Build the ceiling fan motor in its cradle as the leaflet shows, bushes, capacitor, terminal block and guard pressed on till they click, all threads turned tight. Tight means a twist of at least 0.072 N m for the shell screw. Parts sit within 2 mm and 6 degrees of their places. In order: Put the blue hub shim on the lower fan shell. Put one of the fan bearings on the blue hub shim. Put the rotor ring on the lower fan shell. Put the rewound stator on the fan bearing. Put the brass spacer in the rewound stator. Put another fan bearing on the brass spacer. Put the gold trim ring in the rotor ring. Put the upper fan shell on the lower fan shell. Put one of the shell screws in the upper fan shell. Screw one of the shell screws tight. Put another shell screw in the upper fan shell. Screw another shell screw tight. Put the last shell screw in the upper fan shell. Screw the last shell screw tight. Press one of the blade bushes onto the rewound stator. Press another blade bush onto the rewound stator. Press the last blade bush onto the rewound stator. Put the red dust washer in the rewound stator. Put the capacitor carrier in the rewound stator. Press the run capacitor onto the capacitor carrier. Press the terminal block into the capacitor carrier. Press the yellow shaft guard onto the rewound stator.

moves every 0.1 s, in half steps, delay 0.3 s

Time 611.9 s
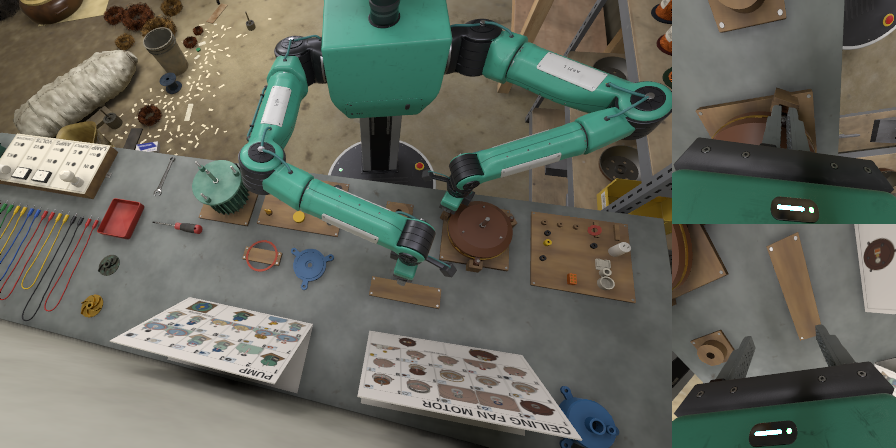C567 R523721309500600499463499407080e440654352 L561742360500600500569500573008e648662380

L499498503500516500500
L494498500499436498500
L493498499499398498500
L493498499500400500500e496502495
L496498500500436500500
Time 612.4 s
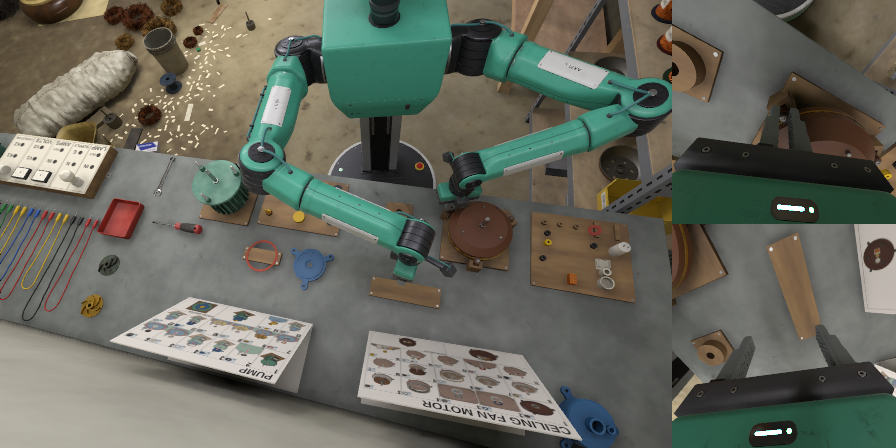C567 R523721309500600499463499407080e440654352 L562742360500600500596500526012e648662380

hold
hold
hold
hold
hold
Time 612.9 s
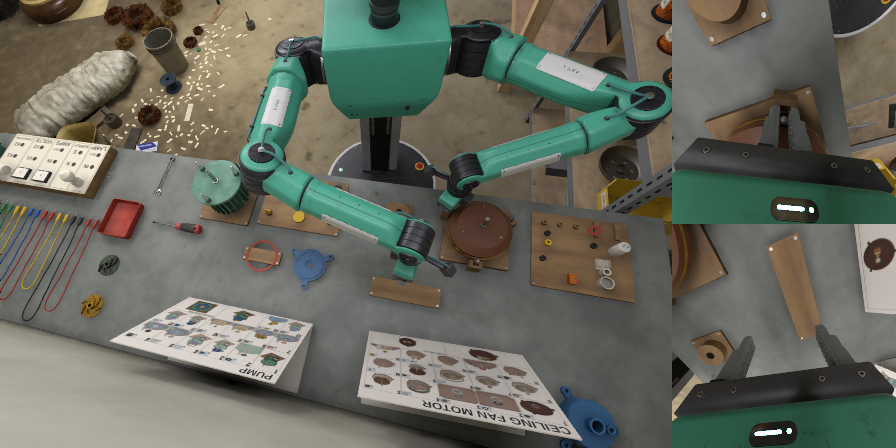C567 R523721309500600499463499407080e440654352 L561741360500600500566500575012e648662380

L498498501500454500500
L495498498500408500500
L496498495500392500500e496504495
L497498497498408501495
L498498501498484501500
L499500507500564500500
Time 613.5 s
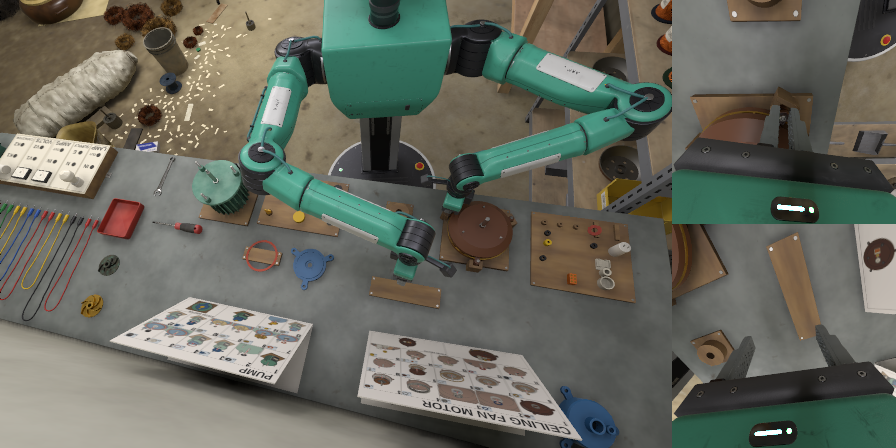C567 R523721309500600499463499407080e440654352 L561741359500600500518500598012e648663379

L499500509499602498497e499492498
L501500508500608500500e498492501
L503500507500608500500e499498503
L503498507500608500500e504500505
L504498505502608499500e503494501
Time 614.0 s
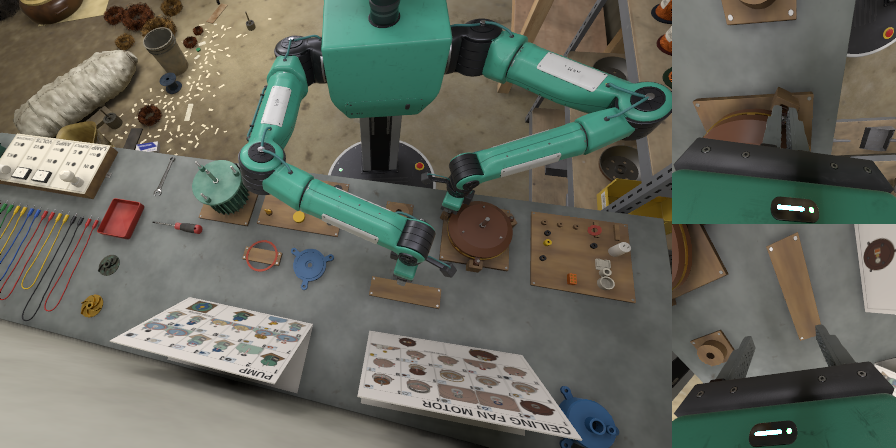C567 R523721309500600499463499407080e440654352 L561741360500600499560501580008e648662380

L504498505502594499504
L499498503500518500500
L494498500500436500500
L493498499499398498500e492504492
L493500499499392498500
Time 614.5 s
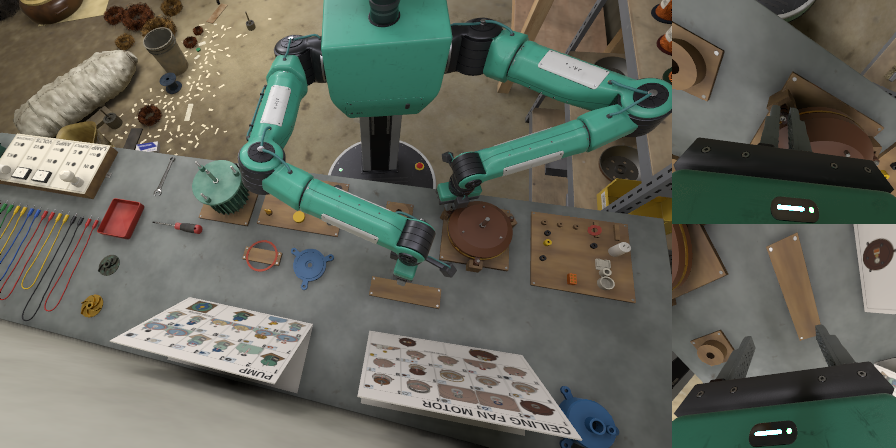C567 R523721309500600499463499407080e440653352 L562741361500600500599500513012e649662381

L493498499500392500500e496504495
L494498496500392500500
L498498494500392500500e498500496
L498498496500408500495
L498498501498482501500
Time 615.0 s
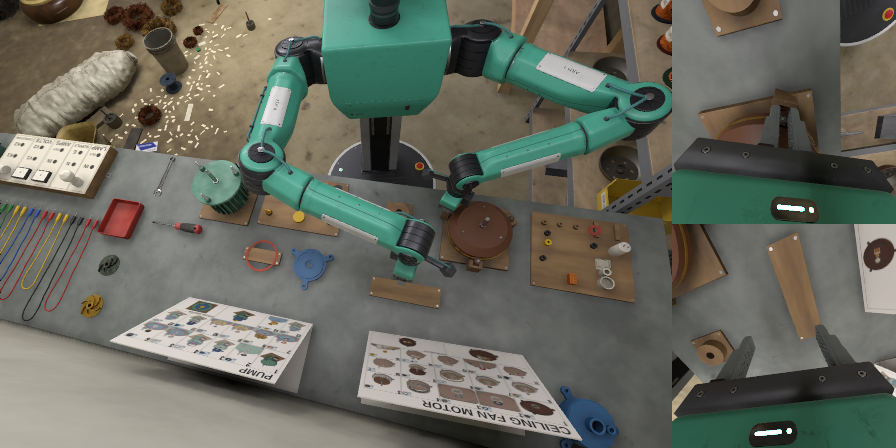C567 R523721309500600499463499407080e440654352 L561741360500600500547500588012e648663380

L498500505498564501500
L499500509500602500500
L501500508500608500497e498492501
L501498508500610500500
L503498507500610500500
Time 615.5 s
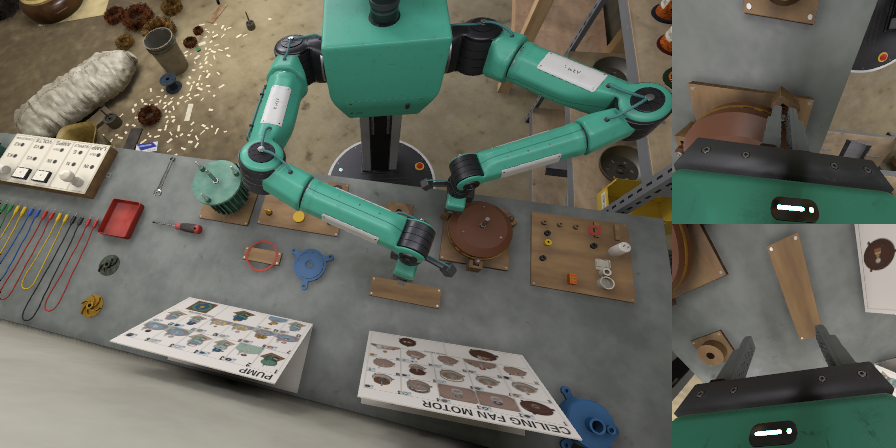C567 R523721309500600499463499407080e441653352 L561741359500600500543500590008e648664380

L504498505500608500500
L504498505500592500504e499494503
L499498503500518500500
L494498500499436498500
L493498499499398498500
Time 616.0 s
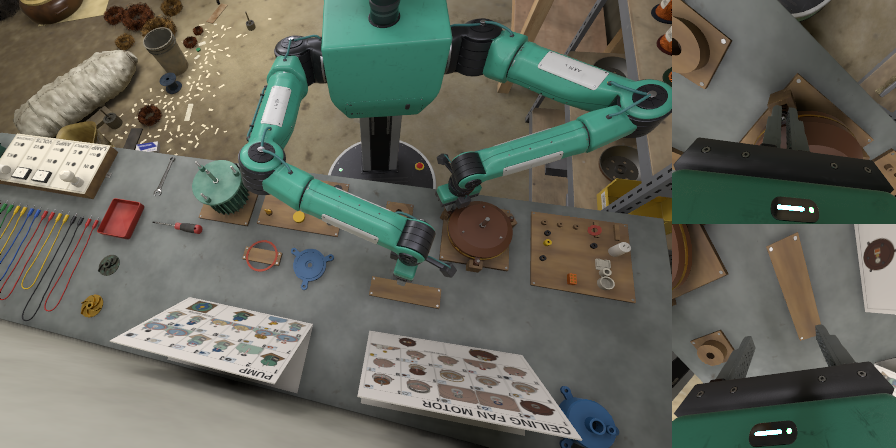C567 R523721309500600499463499407080e440654352 L562741360499600500599501515012e649662381

L493498499500392500500e495502493
L495498498500392500500
L494498496500392500500
L496500495500392500500e498506496
L496498495500406500495
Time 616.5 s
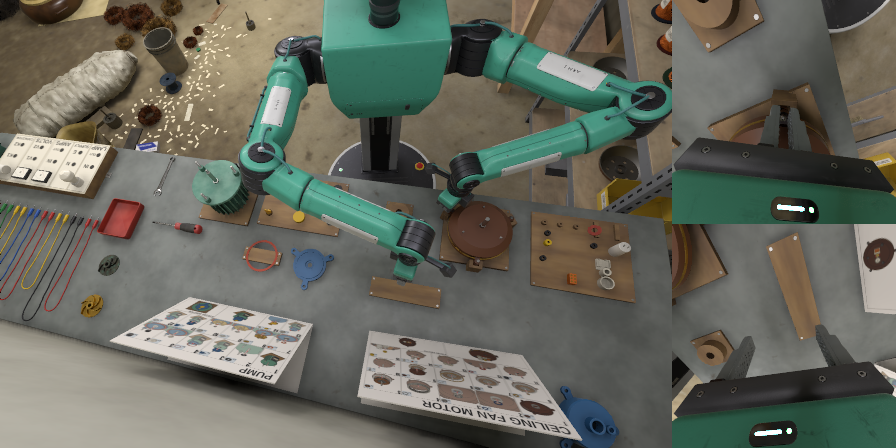C567 R523721309500600499463499407080e440654352 L561741360500600500556500583012e648663380

L498498501500482500500
L499498507500564500500e500498500
L501498508498602501500
L503498507500610500500e501494502
L503498507500608500497e501492502
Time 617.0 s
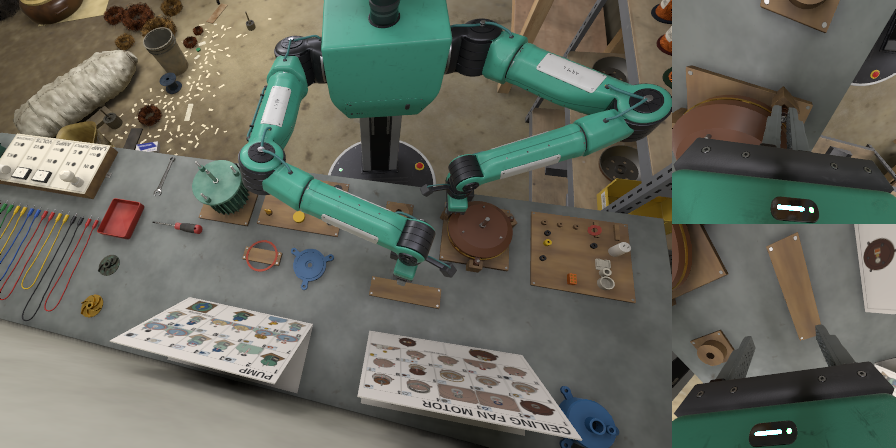C567 R523721309500600499463499407080e440654352 L561741359500600500514500599008e648664379

L505498507500608500500e499494503
L504498505500608500500e503494503
L503498503499594498504
L499498503499518498500
L494498500500436500500
